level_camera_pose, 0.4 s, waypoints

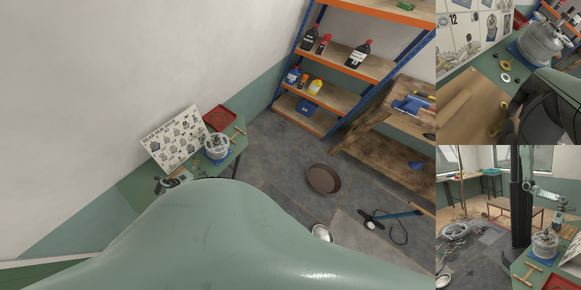R -205 977 323, -1 100 0, 65 0 76, 0, tips 23 41 128, 24 69 131, 8 53 86, -14 48 76. Base. Head -3 58. Camera 992, 0 85 53, 100 0 0
R449744331499600500565500576000t500500500i500500500m500500500r500500500 B500500500 E500500

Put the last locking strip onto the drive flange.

R449742331499600500565500576000t500508497i501494497m500500493r500501496
